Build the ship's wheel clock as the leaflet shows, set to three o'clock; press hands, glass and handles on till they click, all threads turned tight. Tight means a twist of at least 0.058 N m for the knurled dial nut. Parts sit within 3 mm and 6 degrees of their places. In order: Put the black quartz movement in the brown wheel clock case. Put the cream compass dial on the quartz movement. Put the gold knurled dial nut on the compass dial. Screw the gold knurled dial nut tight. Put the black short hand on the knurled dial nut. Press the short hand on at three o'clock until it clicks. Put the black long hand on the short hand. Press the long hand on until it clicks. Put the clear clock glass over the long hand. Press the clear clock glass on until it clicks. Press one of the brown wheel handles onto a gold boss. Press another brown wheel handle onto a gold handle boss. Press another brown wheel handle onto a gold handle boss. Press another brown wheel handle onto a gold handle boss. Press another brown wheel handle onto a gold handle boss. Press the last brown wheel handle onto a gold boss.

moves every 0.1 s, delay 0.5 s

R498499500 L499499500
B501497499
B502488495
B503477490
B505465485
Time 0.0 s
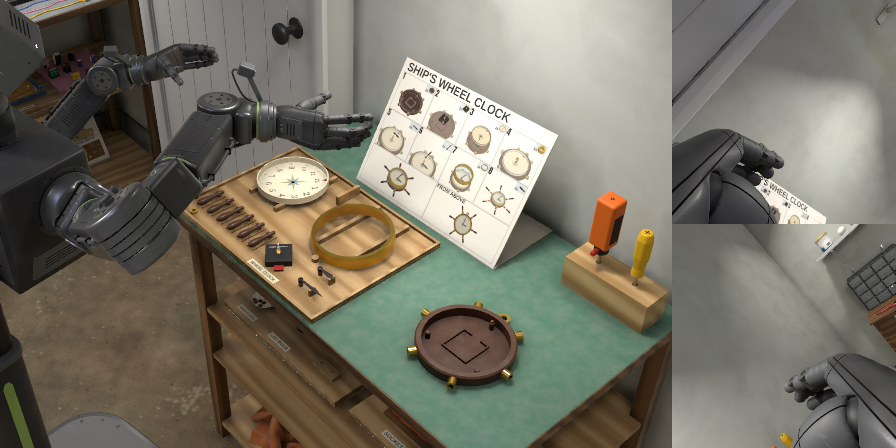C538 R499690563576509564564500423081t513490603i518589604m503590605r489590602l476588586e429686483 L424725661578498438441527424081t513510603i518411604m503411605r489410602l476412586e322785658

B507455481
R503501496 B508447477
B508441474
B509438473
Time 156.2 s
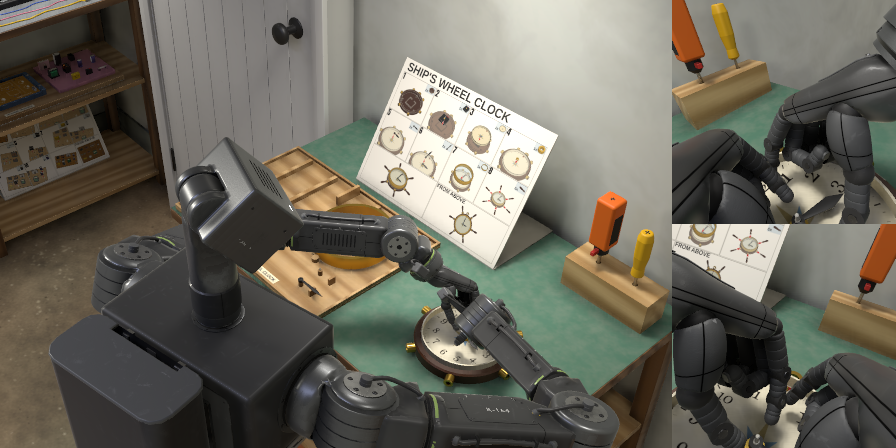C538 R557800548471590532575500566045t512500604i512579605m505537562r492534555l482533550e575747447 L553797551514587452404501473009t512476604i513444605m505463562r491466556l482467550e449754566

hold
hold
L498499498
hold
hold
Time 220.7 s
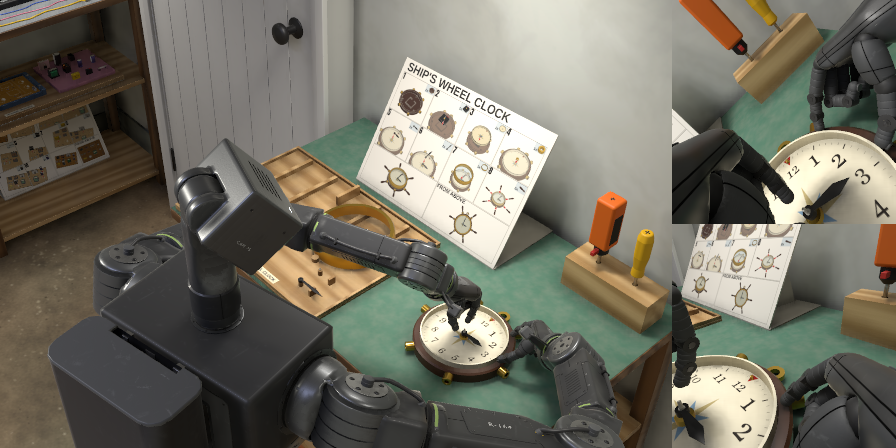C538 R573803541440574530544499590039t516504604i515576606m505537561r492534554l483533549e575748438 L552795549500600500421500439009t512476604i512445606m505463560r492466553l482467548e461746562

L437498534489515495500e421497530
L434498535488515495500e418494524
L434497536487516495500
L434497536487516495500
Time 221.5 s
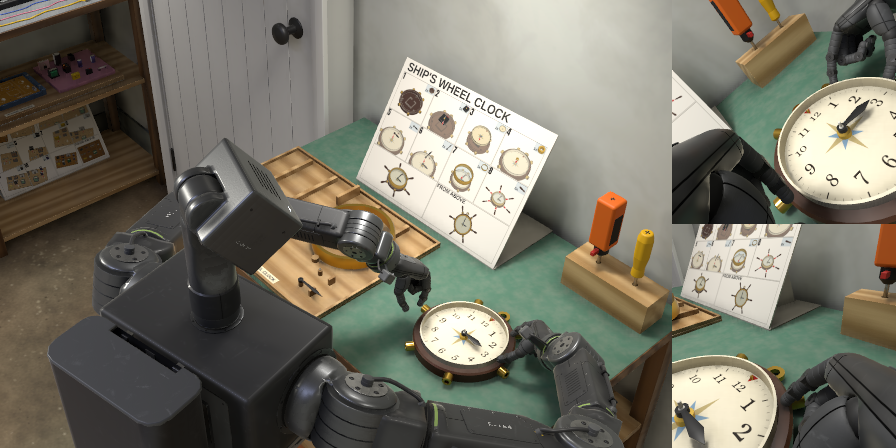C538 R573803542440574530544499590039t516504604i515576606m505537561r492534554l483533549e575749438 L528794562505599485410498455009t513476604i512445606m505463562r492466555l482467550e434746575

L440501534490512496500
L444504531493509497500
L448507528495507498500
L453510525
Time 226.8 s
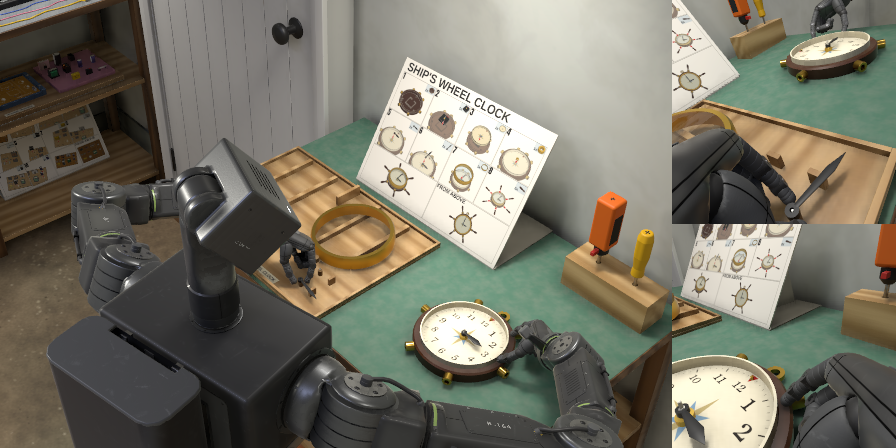C538 R573803542440574530544499590039t516504604i514576606m505537561r492534554l483533549e575749438 L476805591506591460401501487005t512473604i513448606m505464562r492466555l482467549e389747571

Lm500500497r500500498
Lr500499498l500499498
hold
Lm500500499
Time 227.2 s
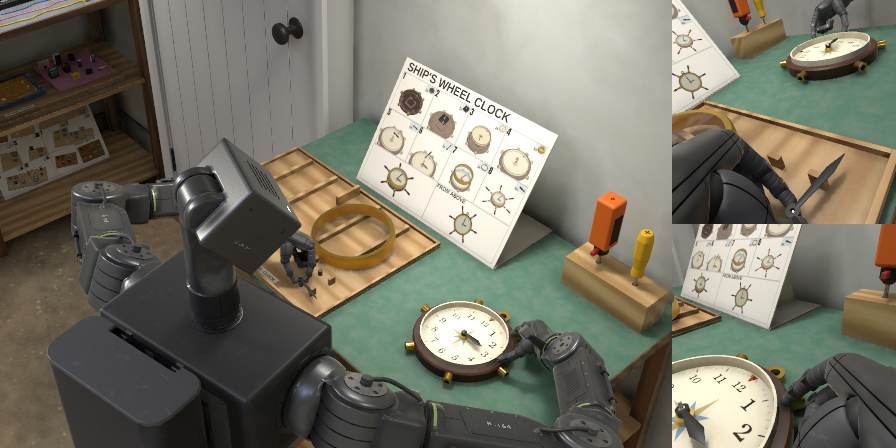C538 R573803542440574530544499590039t516504604i514576606m505537561r492534554l483533549e575749438 L476805591506591460401501487002t513471604i513451605m505464562r492466555l482467550e389747571

hold
hold
L499498499
L499496499
L499493500
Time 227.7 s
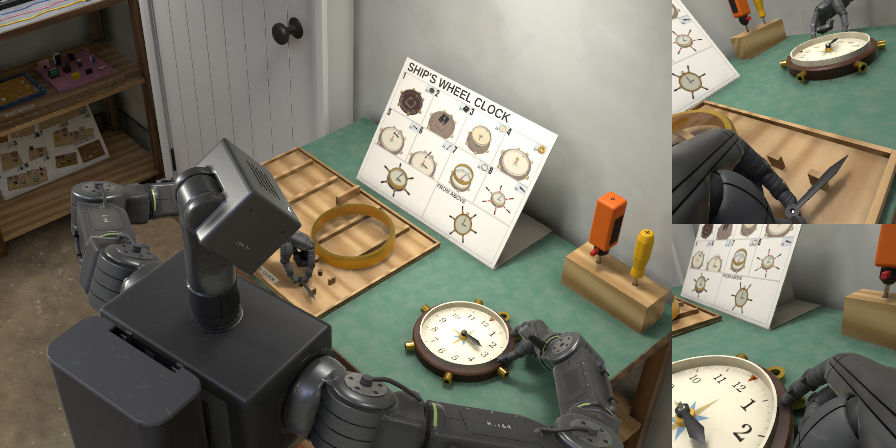C538 R573803542440574530544499590039t516504604i514576606m505537561r492534554l483533549e575749438 L477805591506591460401501487001t512471604i513451605m505463558r492465551l482466546e389747571

L501489500
L505482497500497500500
L511476493500493500500
L520476488500487500500
L528481484500482500500
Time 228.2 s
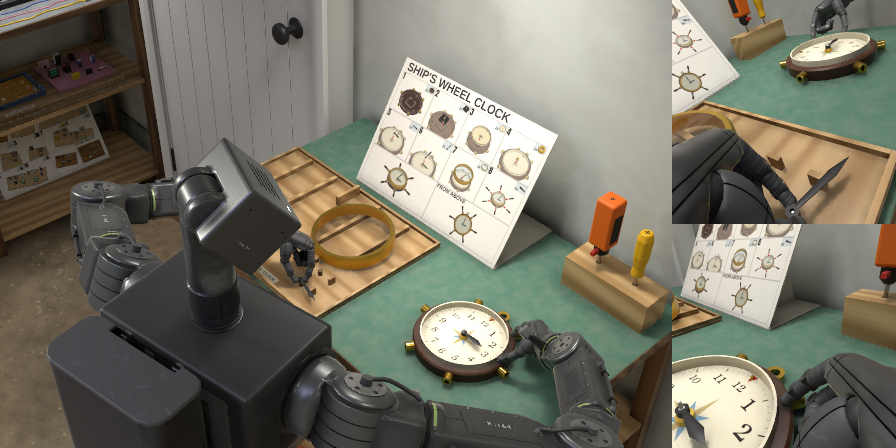C538 R573803542440574530544499590039t516504604i514576606m505537561r492534554l483533549e575749438 L476805591506591460401501487001t512471604i513451605m505463558r492465551l482466546e389747571

L533488481499478500500e505491504
L536493480499475500500
L537495479500474499500
L538496478500474499500
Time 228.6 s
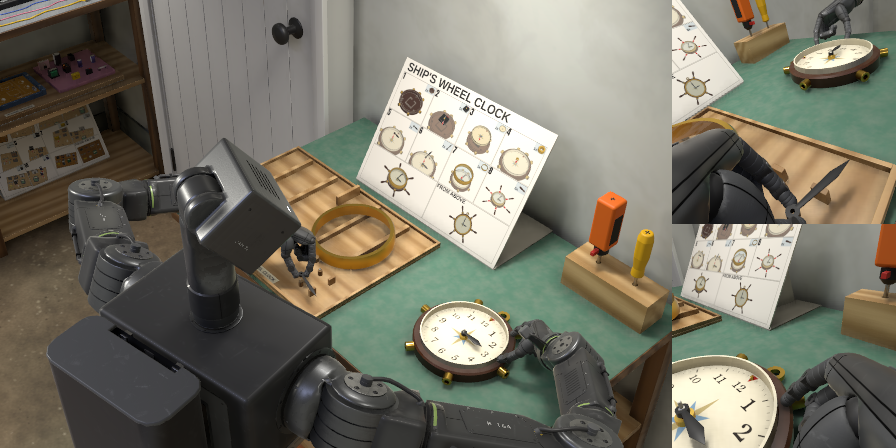C538 R573803542440574530544499590039t516504604i514576606m505537561r492534554l483533549e575749438 L478800590507591460401500484001t512471604i513452605m505463558r492465551l482466546e388745571

L538496477500474499500
L538496477500474499500
L538497478500474499500
L538497479500473499500
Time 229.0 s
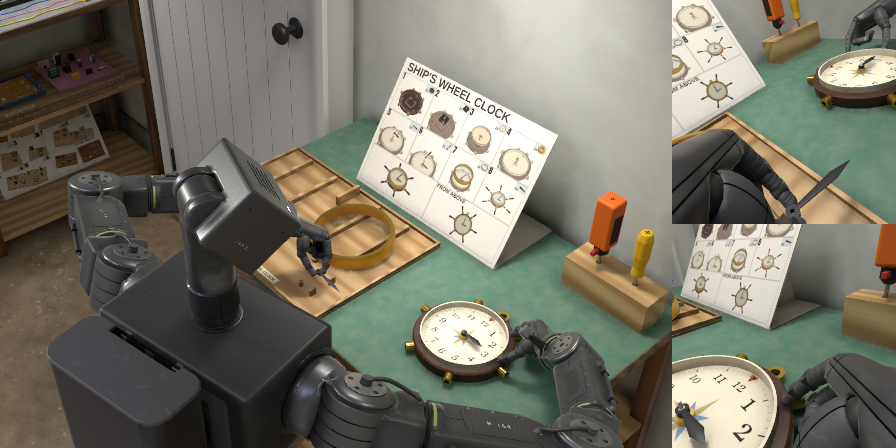C538 R573803542440574530544499590039t516504604i514576606m505537561r492534554l483533549e575749438 L487795585514591462407499463001t512471604i513452605m505463558r492465551l482466546e389742572

L538497480500473499500
L538498479501473499500
L537498479501473498500e551520498
L537499478501473499500
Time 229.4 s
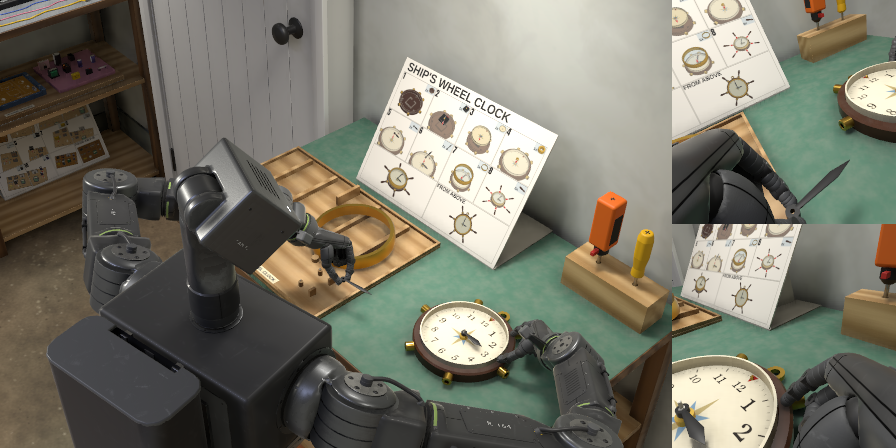C538 R573803542440574530544499590039t516504604i514576606m505537561r492534554l483533549e575748438 L499794578524591467420499440001t512471604i513452605m505463558r492465551l482466546e396743574

L537499479500473499500e559513493
L537500479500474500500e563504492
L537501478500474500500e569478495
L537502477500475500500e576448496
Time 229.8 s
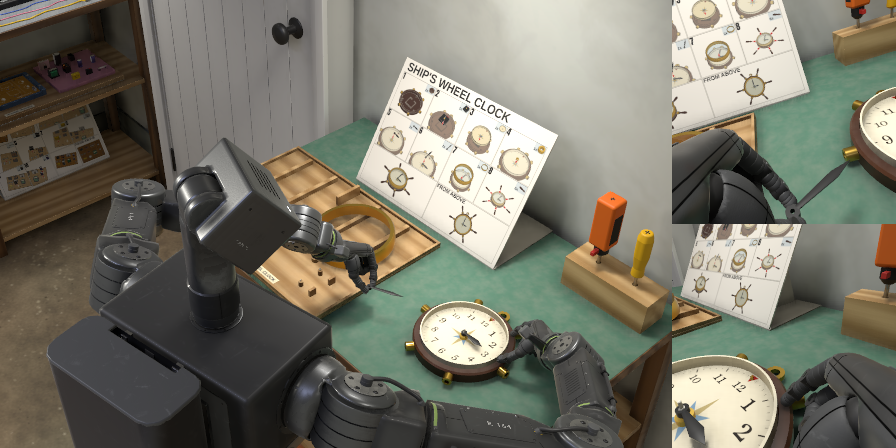C538 R573803542440574530544499590039t516504604i515576606m505537561r492534554l483533549e575748438 L511794572532591475440499420001t512471604i513452605m505463558r492465551l482466546e408750575

L536502479501474500500e583429489
L534502481501474500500e582426478
L533501483501473501500e579436465
L533500484501474500500e572451455
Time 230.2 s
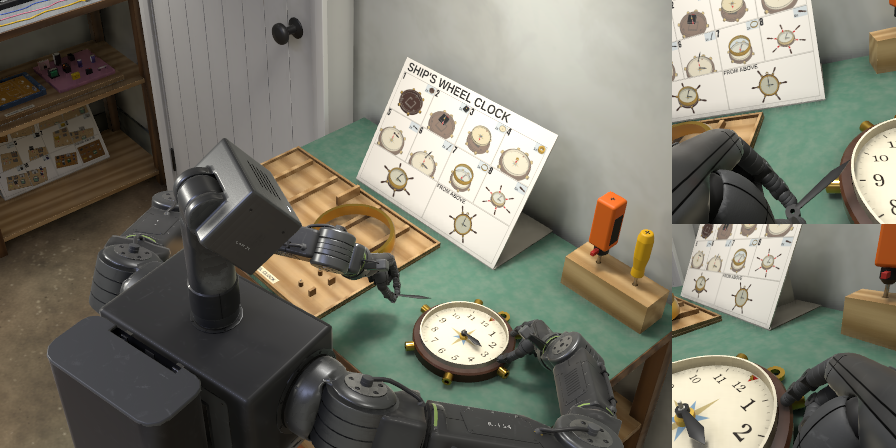C538 R573803542440574530544499590039t516504604i515576606m505537561r492534554l483533549e575748438 L523794566539591485466500406001t512471604i513452605m505463558r492465551l482466546e425755573

L532501484501476500500e562468452
L530502484501479500500e551482453
L526504485500484500500e541493458
L522505487500488500500t502497499e531501465
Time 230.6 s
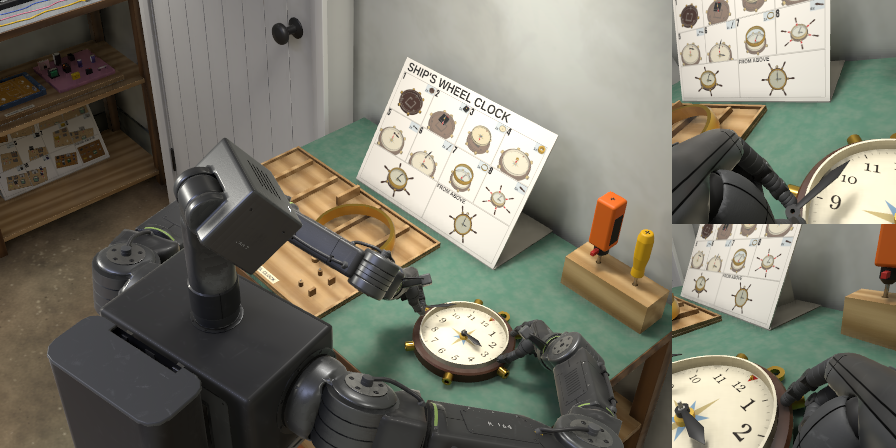C538 R573803542440574530544499590039t516504604i515576606m505537561r492534554l483533549e575748438 L535795559541591496492499400001t512471604i513452605m505463558r492465551l482466546e450738571

L516505490e521505475
L511505493500496500500e515507482
L506503496500498500500e508503489
Le505503494
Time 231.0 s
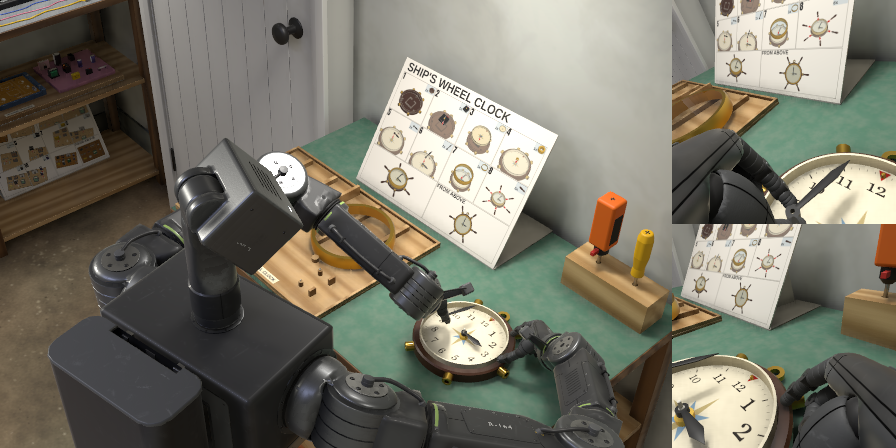C538 R573803542440574530544499590039t516504604i515576606m505537561r492534554l483533549e575748438 L546796554541591508518500402001t512471604i513452605m505463558r492465551l482466546e471725557

Lt499497500
hold
hold
hold
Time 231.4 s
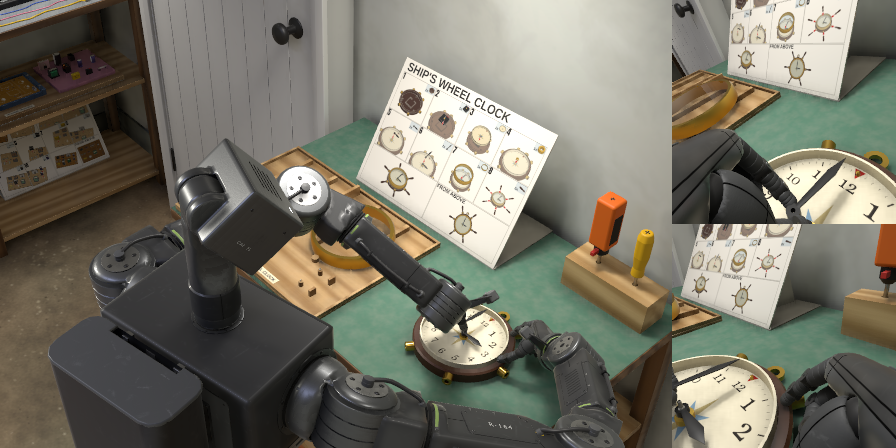C538 R573803542440574530544499590039t516504604i515576606m505537561r492534554l483533549e575749438 L552797551539591512529500404001t514471604i513452605m505463558r492465551l482466546e479725548

L499501500500499497500
L498502500501499494500
L498503501501499493500
L498504501501499493500e498506505
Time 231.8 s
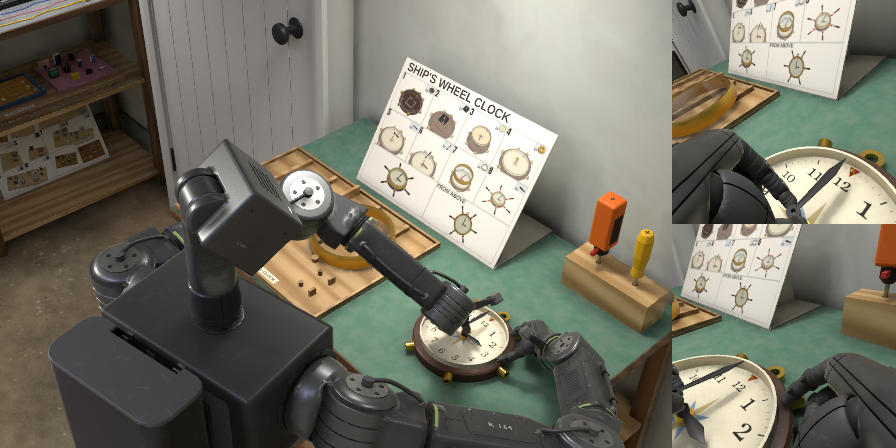C538 R573803542440574530544499590039t516504604i515576606m505537561r492534554l483533549e575749438 L553798550539591512530500405001t513472604i513452605m505463558r492465551l482466546e480726547

Le497506503
L499502501
hold
L499501501
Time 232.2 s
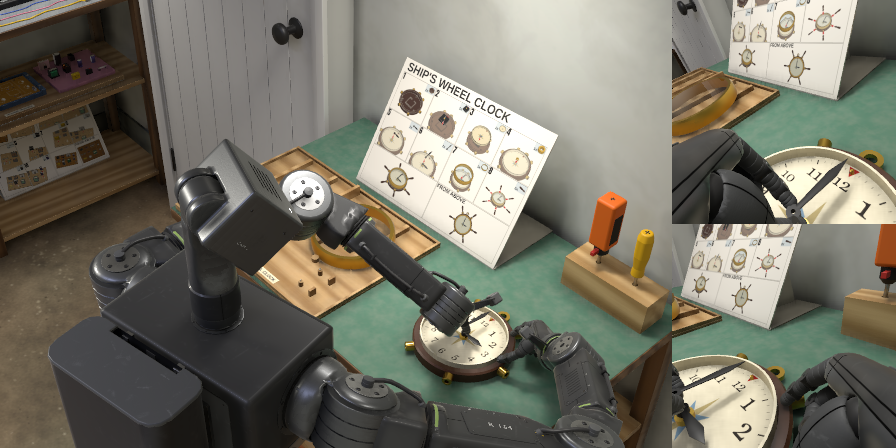C538 R573803542440574530544499590039t516504604i515576606m505537561r492534554l483533549e575749438 L553798550541590513530500405001t512471604i513452605m505463558r492465551l482466546e479726547

L499501500
hold
hold
L500501500
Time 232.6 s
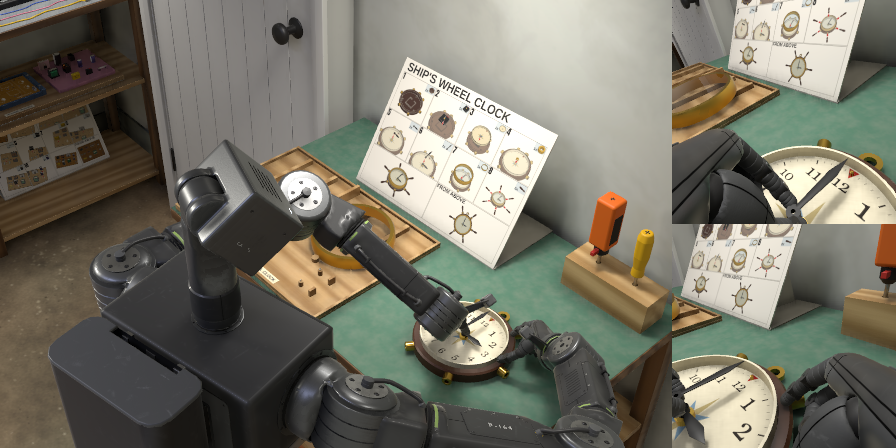C538 R573803542440574530544499590039t516504604i515576606m505537561r492534554l483533549e575749438 L553799550546588514531499405001t512471604i513452605m505463558r492465551l482466546e478727548

hold
hold
hold
L499501500
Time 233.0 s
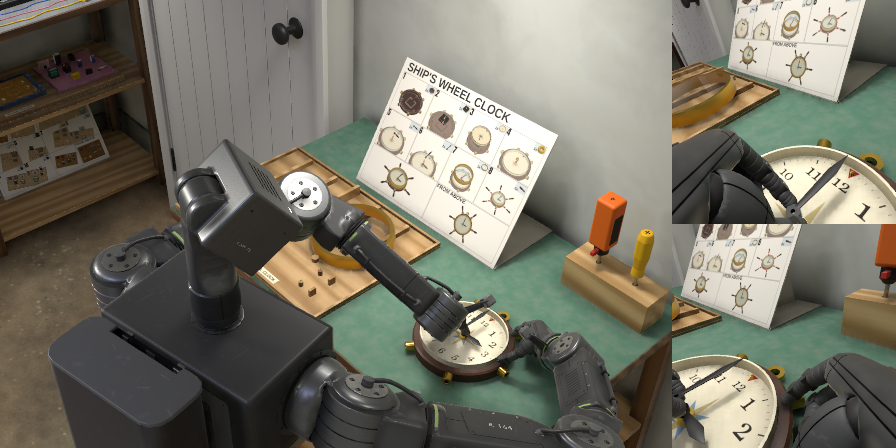C538 R573803542440574530544499590039t516504604i515576606m505537561r492534554l483533549e575749438 L553799551546588514531499405001t512471604i513452605m505463558r492465551l482466546e478728548

L499502500
L499503500
L499503501
hold
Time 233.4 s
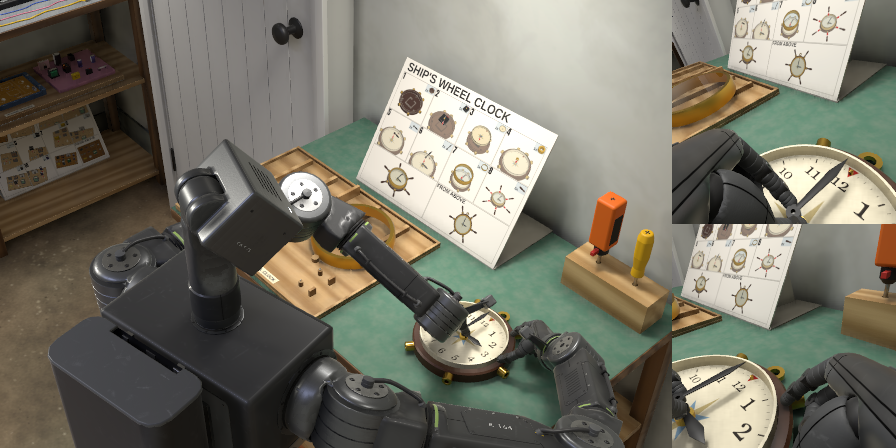C538 R573803542440574530544499590039t516504604i515576606m505537561r492534554l483533549e575749438 L553799550546588514531499405001t512471604i513452605m505463558r492465551l482466546e479728548

hold
hold
L499501501
Lt500499500i500501500
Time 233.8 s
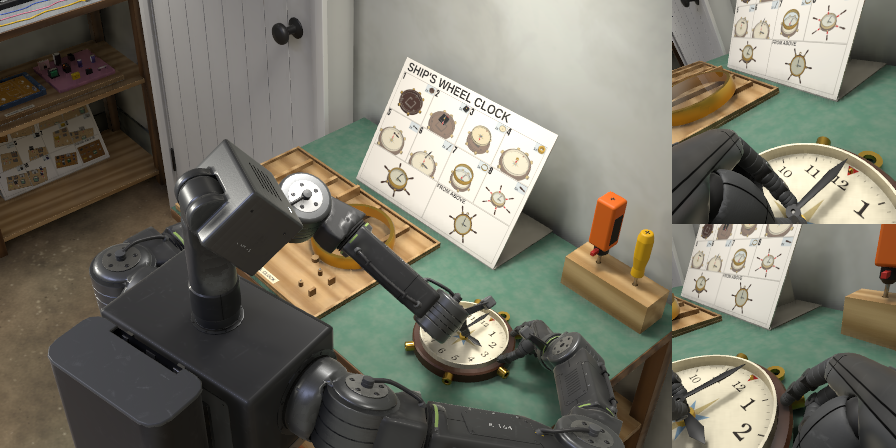C538 R573803542440574530544499590039t516504604i515576606m505537561r492534554l483533549e575749438 L553800550546587514531499405001t512471604i513452605m505463558r492465551l482466546e479728548

Lt500501500i500499500
Lt500502500i500499500
Lt500503500i500498500
Lt500503500i500497500
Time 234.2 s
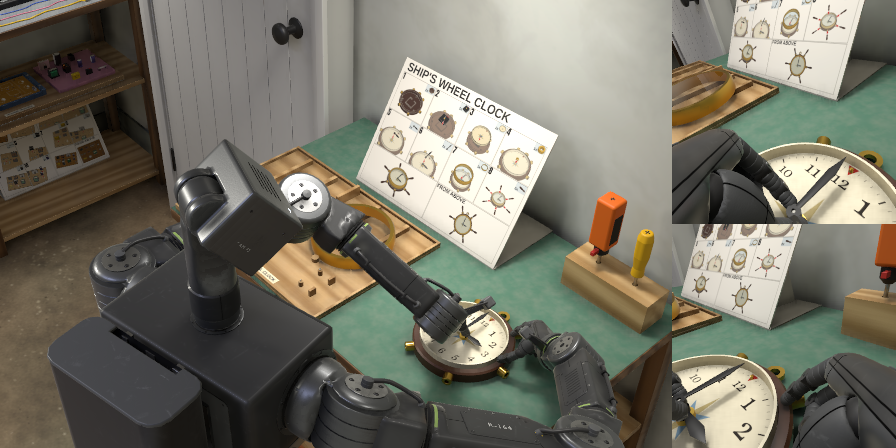C538 R573803541440574530544499590039t516505604i515576606m505537561r492534554l483533549e575749438 L553800550546587514531499405001t513471604i513452605m505463558r492465551l482466546e479728548

Lt500504500
hold
L500500500t499504501
hold
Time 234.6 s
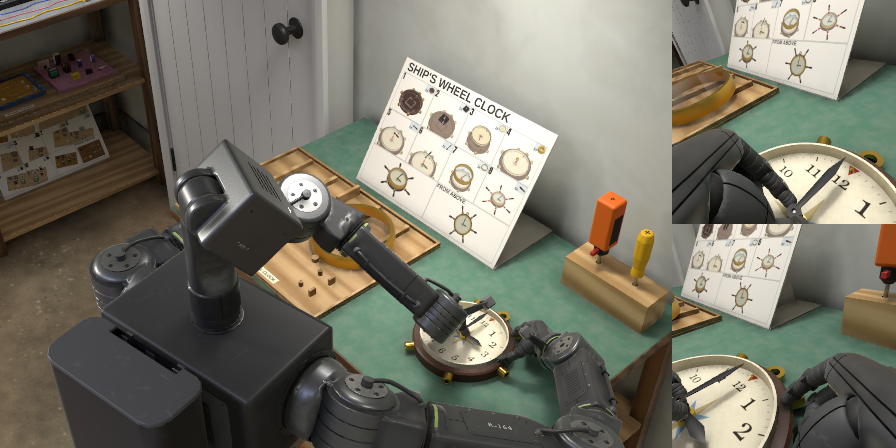C538 R573803541440574530544499590039t516504604i515576606m505537561r492534554l483533549e575749438 L553800550546587514531499405003t513472604i513450605m505463558r492465551l482466546e478728548

Lt499503501
hold
hold
L499495500i500501500
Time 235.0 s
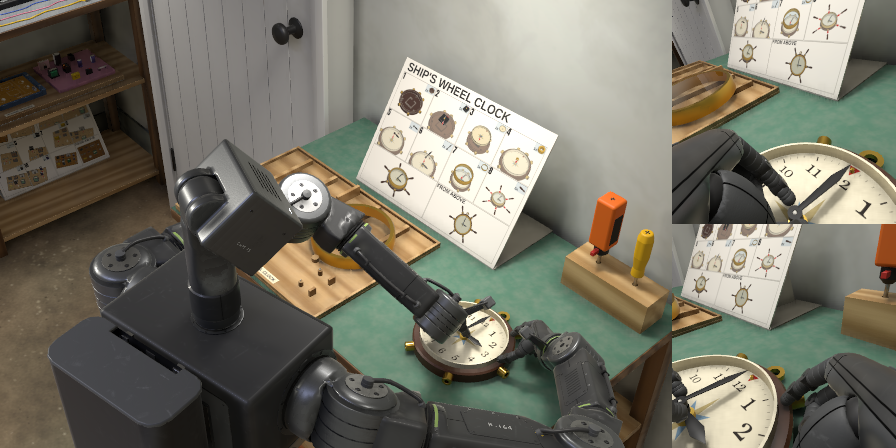C538 R573803541440574530544499590039t516504604i515576606m505537561r492534554l483533549e575749438 L553800551546588514531499405006t513474604i513448605m505463558r492465551l482466546e478728548

L499491500
L500489501500503503500t500501500i499500500m500500501r500500501l500500501
L500490501500507506500t500499500i499499500m500500502r500500502
L501493501501512509500m500501503l500501502e496499506
L501496501501516511500i500499500r500500502l501501502e494504507
L501498502501518513500i500499500m500500502l501501502e492508509
L501499502501519514500r500500501
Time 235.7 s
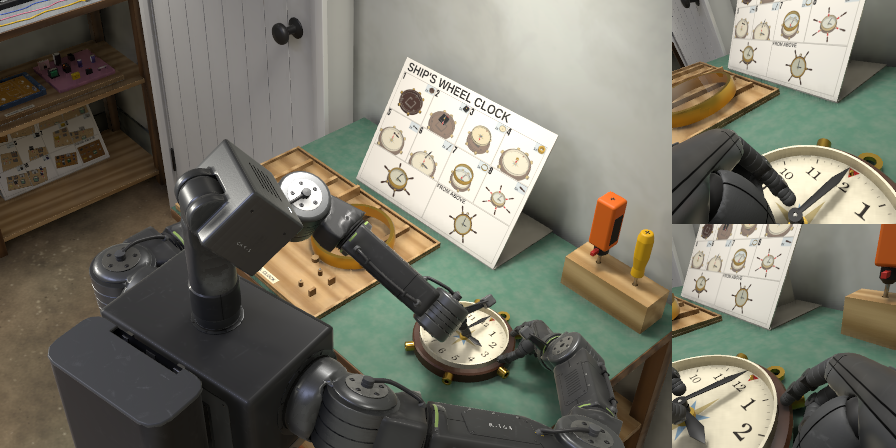C538 R573803542440574530544499590039t516504604i515576606m505537561r492534554l483533549e575749438 L553799550546588514531499405008t512477605i513448605m505463557r492465551l482466546e478728548

L501499501501519514500m500499502r500500501l500500501e495510506
L501499501501519514500
L501499501500519514500r500501501e494511506
L501500501500519514500e496511504
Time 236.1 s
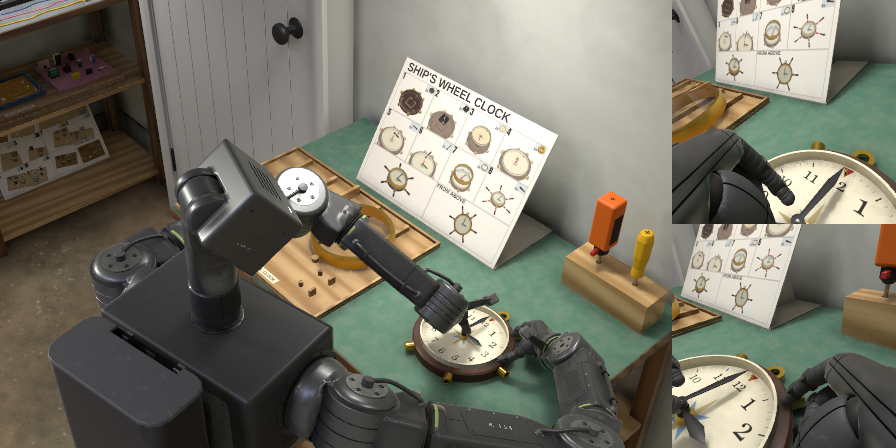C538 R573803542440574530544499590039t516504604i515576606m505537561r492534554l483533549e575749438 L553797550539592509519502402008t513476605i513447605m505464560r492465554l482467549e477727550

L501500501500519514500e497513503
L502499501501519514500e498512501
L502500501501519514500
L502500501501520513500e499511500
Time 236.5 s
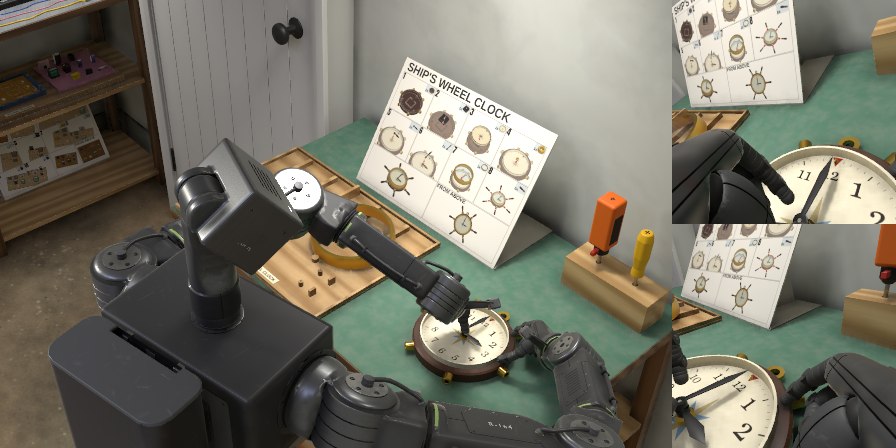C538 R573803542440574530544499590039t516504604i515576606m505537561r492534554l483533549e575748438 L553796550525597503498504400008t513476605i513446605m505463562r492465555l482467550e476729552

L501500500501525509500
L500500501501532505500e483512516
L499500501500546502500
L499500501500560500500
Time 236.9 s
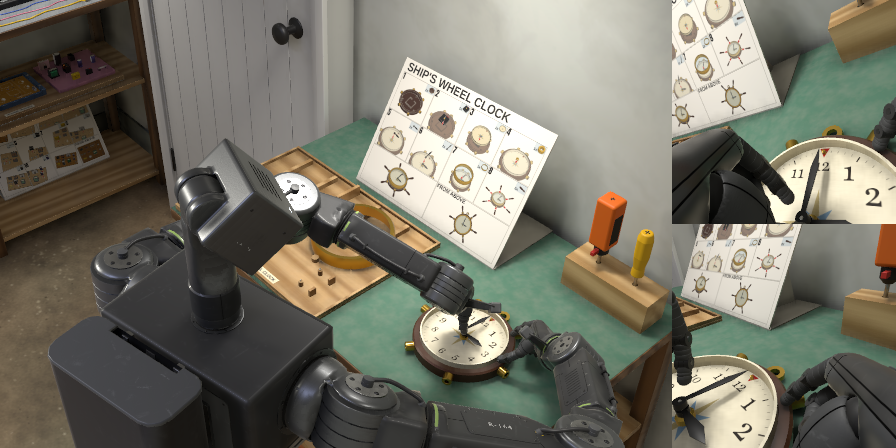C538 R573803542440574530544499590039t516504604i515576606m505537561r492534554l483533549e575748438 L553797551510599500477502403008t513476605i513446605m505463562r492466555l482467550e474732553

L498500500499570500500
L498499500499574499500t500497499i500502500e469496525
L498499500499573499500t500495499i500503500
L500498501499571498500t500498500i499500500
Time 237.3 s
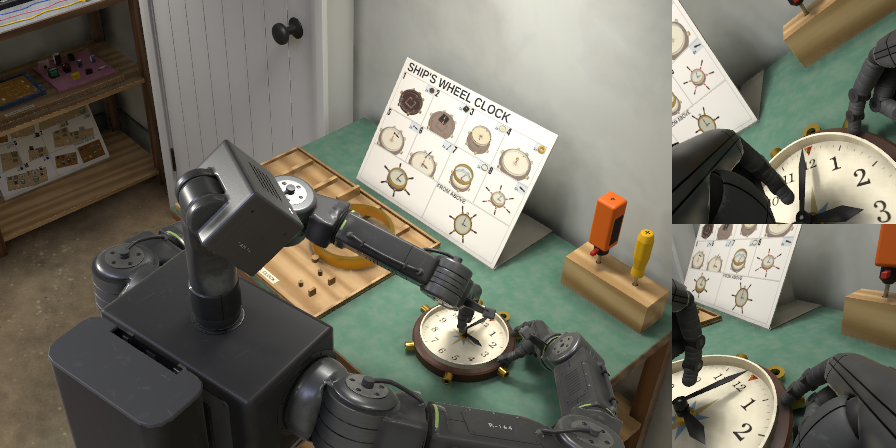C538 R573803542440574530544499590039t516504604i515576606m505537561r492534554l483533549e575749438 L554797550500600500450500413008t513476605i513446605m505463562r492466555l482467550e473735555

L501498502499569497500t500496500i500504500
L501498502498569497500t501497499i501504499m500500499r500500499l500500499
L501498501497564497500t500499500i500502500m499500500r499500500l500500501
L500499499497557498500t500496500i501504500l500500501
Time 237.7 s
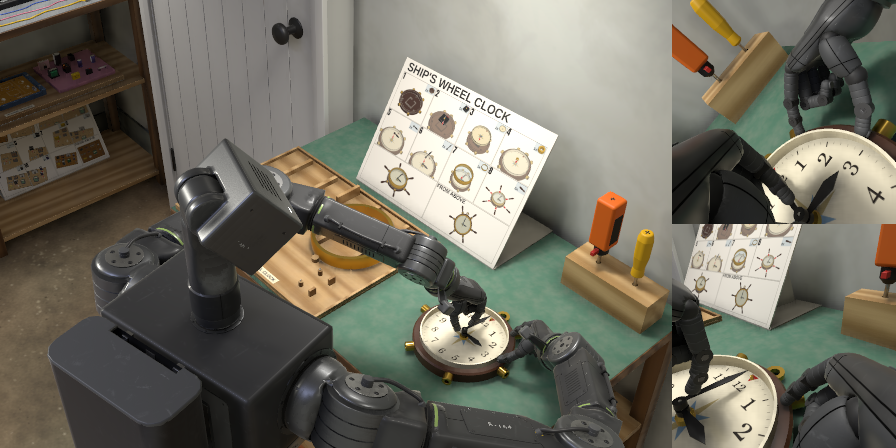C538 R573803542440574530544499590039t516504604i515576606m505537561r492534554l483533549e575749438 L553797550497600500405497469007t513474604i513447605m505463562r492466555l482467550e462736564

L499500497498542498500t500498501i500503501r500500501
L499501497499526498500t500496500i501504500
L499501499t500496500i501505500m501500500
Li500503500l500500499
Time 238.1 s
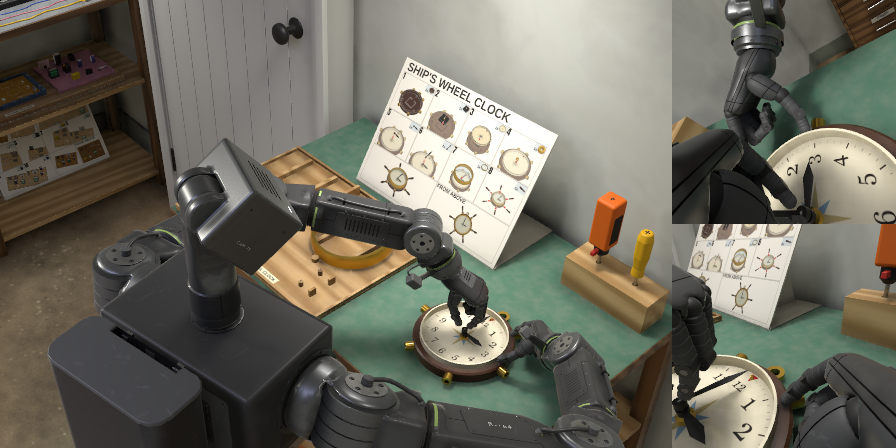C538 R573803542440574530544499590039t516504604i515576606m505537561r492534554l483533549e575748438 L553797551498600502409497541000t513470604i513451605m505463562r492466555l482467550e460739564

L499501501500501500500t500496498i500505498m501500499r500500498l500500498
Lt500495498i500506498m500500497l501500498
L499500500t500495498i501506498r500500497l501500498
Lm500500497l501500498
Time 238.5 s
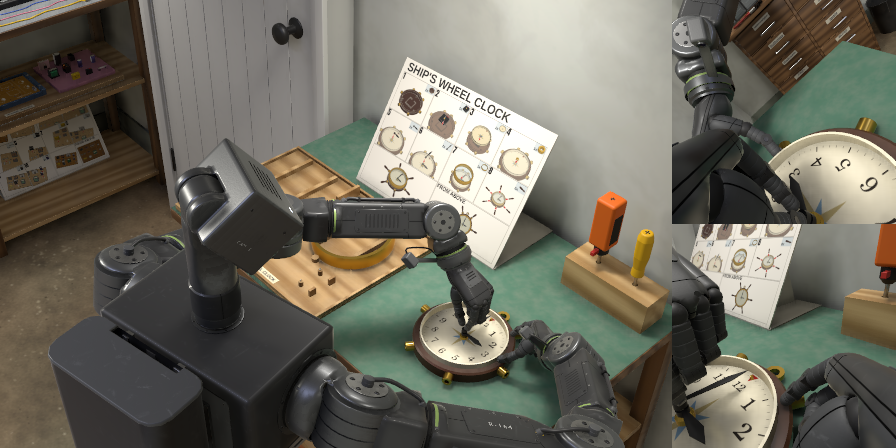C538 R573803542440574530544499590039t516504604i515576606m505537561r492534554l483533549e575748438 L554797550500600500435500576000t513467605i514454606m505463562r492466556l482467551e468744557

Lm500500498r500500498
Lr500499498l500499499
Lm500500499l500499499
Li501504499
Lt500498500i500501500m500500502r500500502l500500501
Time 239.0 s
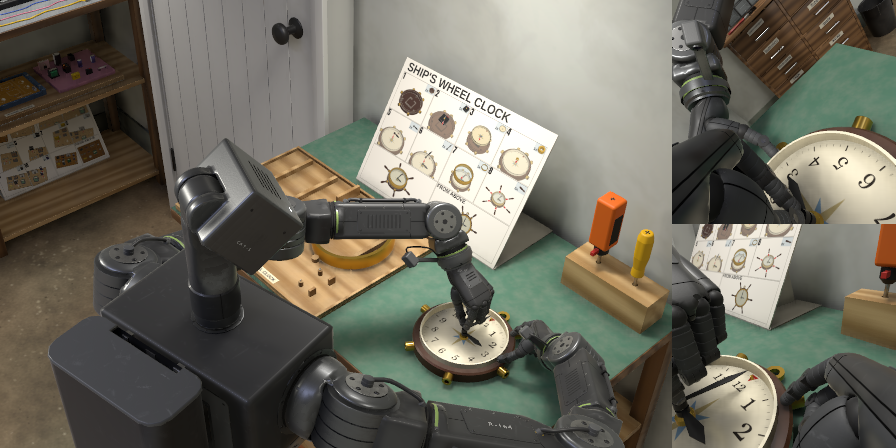C538 R573803542440574530544499590039t516504604i515576606m505537561r492534554l483533549e575748438 L554797550500600500437500578000t512466604i514457605m505463560r492466553l482467548e469744556

Lt500501500i499498500m500500504r500500502l500501503
Lt500502500i499497500m500500504l500501503
Li500497500m500500503r500500502
Ll500500501
hold
Li499497500r500500501
hold
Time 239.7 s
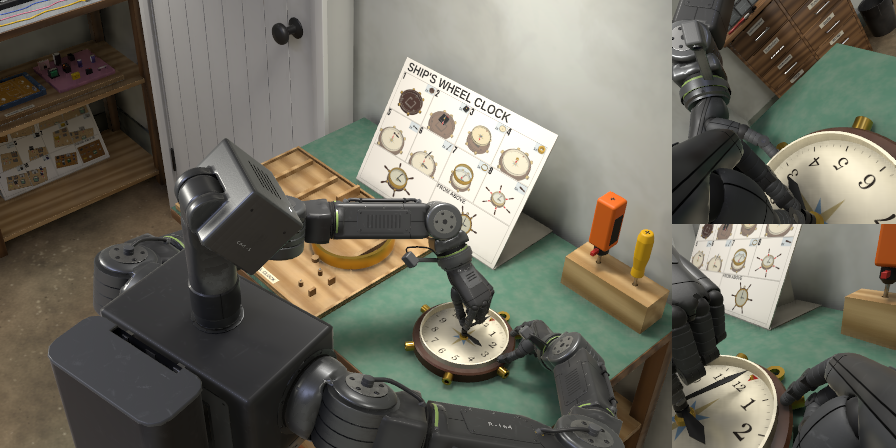C538 R573803542440574530544499590039t516504604i515576606m505537561r492534554l483533549e575748438 L554797550500600500437500578000t512466604i514456606m505463560r492466553l482467548e469744556

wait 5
L499500500
L500501499
L500502499
L500503499
L500504500
L499504500
L499503500
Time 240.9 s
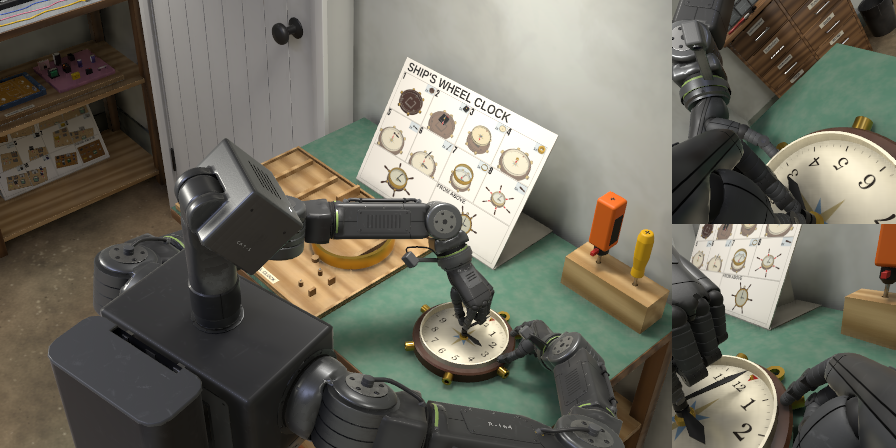C538 R573803542440574530544499590039t516504604i515576606m505537561r492534554l483533549e575748438 L554797550500600500437500578000t512468604i514457605m505463563r492466555l482467550e469744556

L499503500i499495500
L499503500i499495499
L499503500i499494499
Li500494498
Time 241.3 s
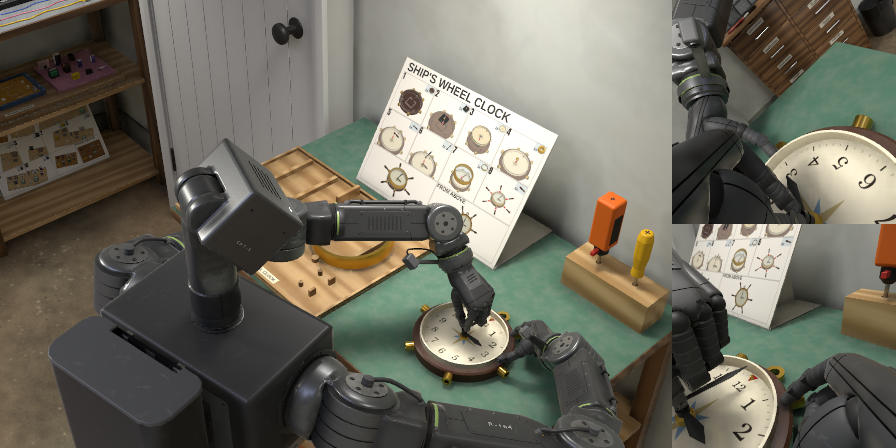C538 R573803542440574530544499590039t516504604i515576606m505537561r492534554l483533549e575748438 L554798550500600500437500577000t512468604i514457605m505463563r492466555l482467550e470745555

Li500494499
Lt501498500i500501500
Lt501493498i501507499m500500498r500500498l500500499
Lt501491497i501511498m500500497l501500498
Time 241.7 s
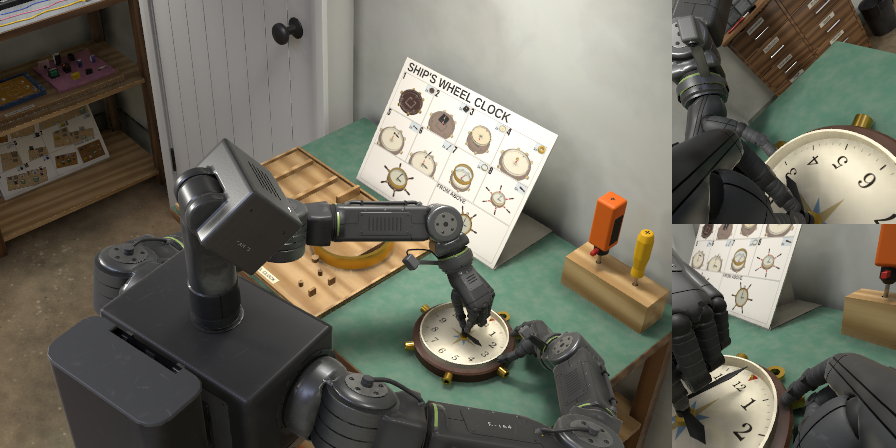C538 R573803541440574530544499590039t516504604i515576606m505537561r492534554l483533549e575748438 L554798550500600500437500577000t512468604i514455605m505463563r492466555l482467550e470745555

Lt501491497i501509498r500500498
L499502499500499500500m500500497r500500498l501500498
L499502500500494500500i501506498m500500497r500500498l500500498
L499502500500490500500r500500498
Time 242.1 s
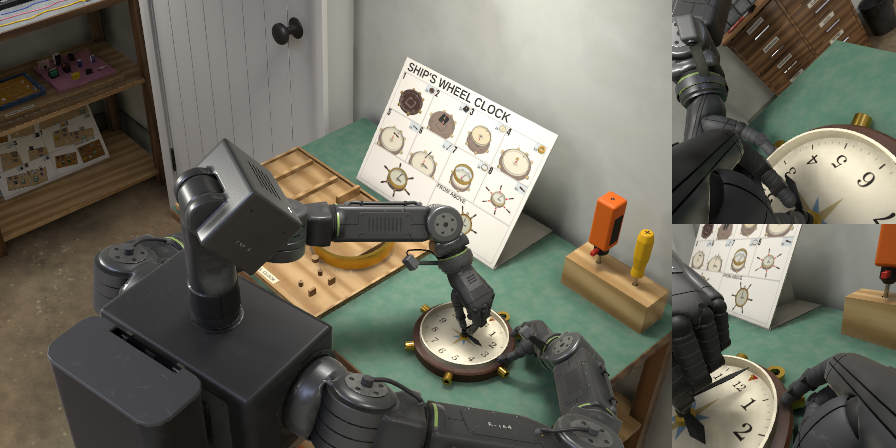C538 R573803541440574530544499590039t516504604i515576606m505537561r492534554l483533549e575749438 L554799550500600500437500577000t512467604i514451604m505463563r492466555l482467550e470745555

L499503500499490500500i501505498m500500497r500500498l500500498
Lt502493497i501504498r500500498
Lt502494498m500500498r500500498l500499498
L499502500500499500500i500503499m500500498r500500498
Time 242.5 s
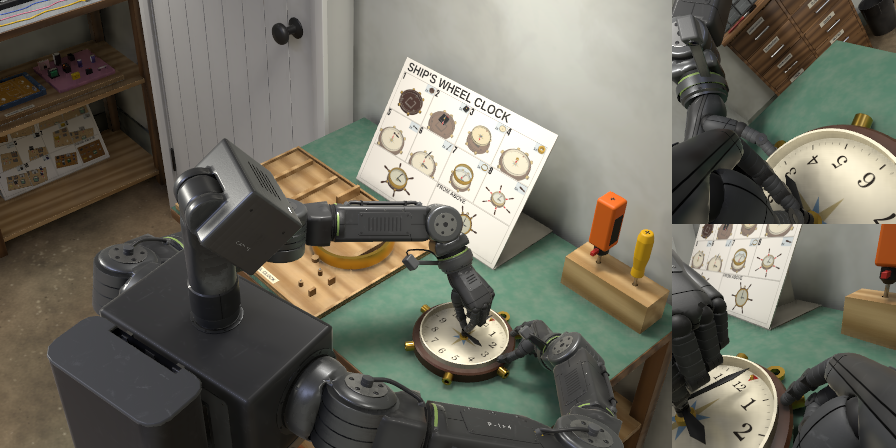C538 R573803541440574530544499590039t516504604i515576606m505537561r492534554l483533549e575749438 L554798550500600500436500577000t512466604i514457604m505463559r492466552l483467547e470745555

Lt502492497i501505498m500500498l500499498
Lr499499498
Lm500499498l500499499
Lm500499499
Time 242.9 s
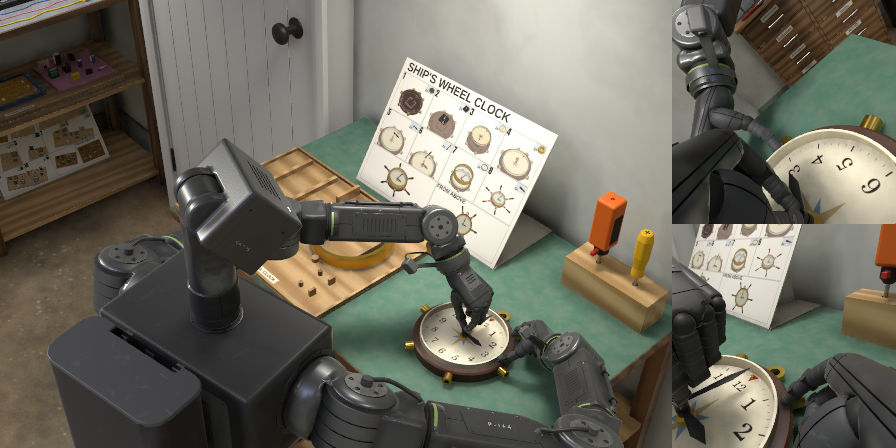C538 R573803541440574530544499590039t516504604i515576606m505537561r492534554l483533549e575749438 L554798550500600499429501571000t512466604i514457604m506463556r492466550l482467545e467745557

Lt502490496i501507497r500499499
L499501500t502487495i501509496
L499500500r500499500
L499498500i501510496r500499500
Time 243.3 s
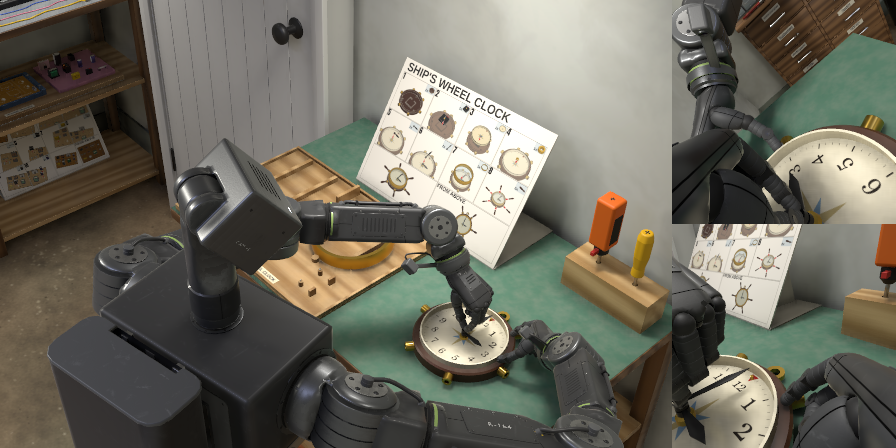C538 R573803542440574530544499590039t516504604i515576606m505537561r492534554l483533549e575749438 L554798550500600500429500571000t512466603i515457604m506463554r492465548l482466543e467745557

L499497500
L499496500500504500500i502509496
L499497500500509500500t501502501i499496501m500501507r500502506l501502505
L499498500500512500500t501504501i499494501
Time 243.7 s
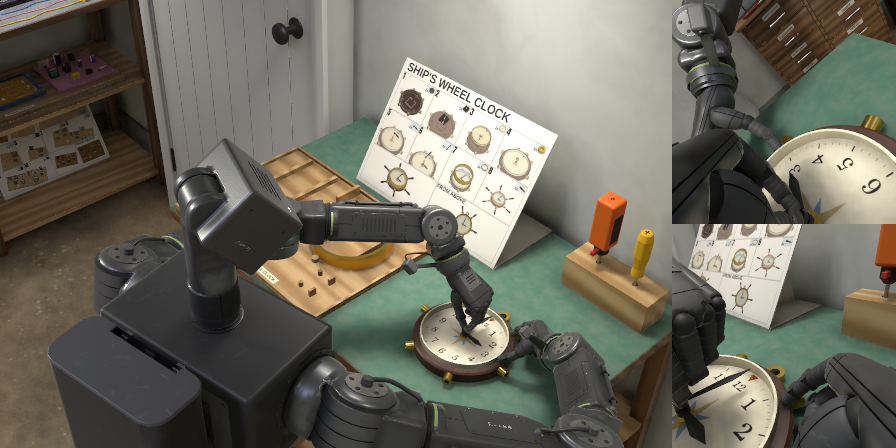C538 R573803542440574530544499590039t516504604i515576606m505537561r492534554l483533549e575749438 L554798550500600500429500571000t512466603i514457604m506462553r492465547l482465543e467745557

L499499500500513500500t501507501i499492501l500501504
L499499500500510500500t500508501i499492501l500500502
Lt500507500m500500502r500500502
Lt500504500l500500501
